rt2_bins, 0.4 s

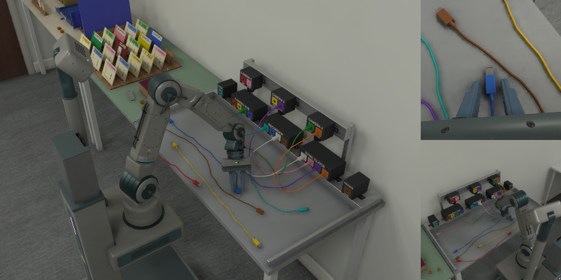R 405 -150 16, -23 -45 -86, -90 44 1, 28. Base. Camera -366 -1210 1279, 41 67 -62, 84 -54 -2

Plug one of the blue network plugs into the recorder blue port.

0 128 128 128 129 129 126 254 128 128 128
